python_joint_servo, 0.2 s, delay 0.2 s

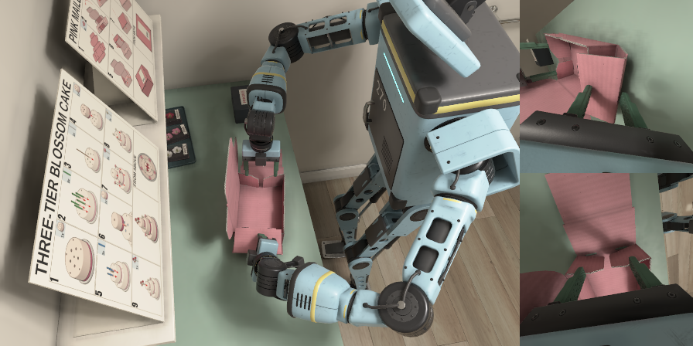R joints 76 19 -89 92 70 -79 -8, 417 -21 81, 1 11 -99, -99 13 0, 79. L joints 65 56 -84 88 120 -48 -6, 448 230 70, 7 -71 -70, 27 69 -67, 51. Torso joints 519. Base. Camera 492 732 1184, -5 -56 -83, -99 10 0
right.servo_j([1.318, 0.325, -1.547, 1.610, 1.230, -1.384, -0.145])
right.gripper.move(0.079)
left.servo_j([1.137, 0.981, -1.459, 1.538, 2.093, -0.835, -0.107])
left.gripper.move(0.051)
torso.move(0.519)
base.move(0.000, 0.000, 0.000)

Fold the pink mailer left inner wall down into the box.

right.servo_j([1.310, 0.319, -1.557, 1.590, 1.228, -1.379, -0.155])
right.gripper.move(0.080)
left.servo_j([1.316, 0.974, -1.681, 1.821, 1.438, -0.601, 0.539])
left.gripper.move(0.050)
torso.move(0.518)
